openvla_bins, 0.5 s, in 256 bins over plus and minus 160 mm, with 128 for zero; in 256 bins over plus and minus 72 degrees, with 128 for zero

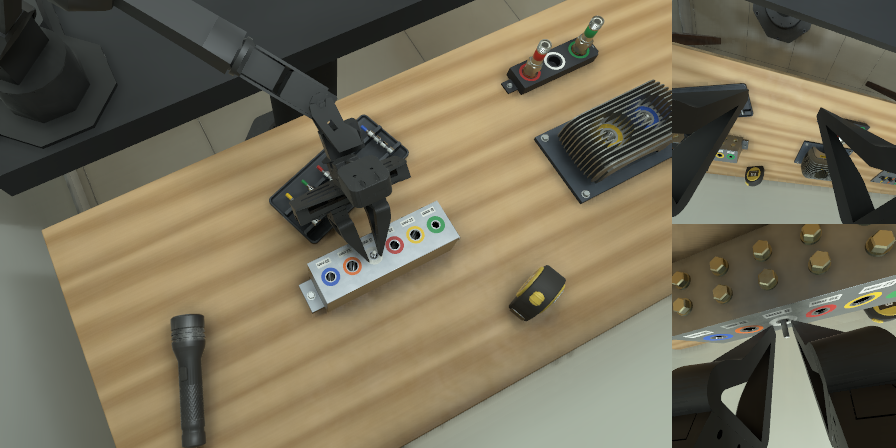R 47 35 703, 34 87 35, 90 -41 15, 17. L 90 -328 694, 2 34 94, 89 -43 14, 66. Camera 747, 1 -34 -94

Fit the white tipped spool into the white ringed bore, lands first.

128 112 112 124 122 122 64 128 128 128 128 128 128 255
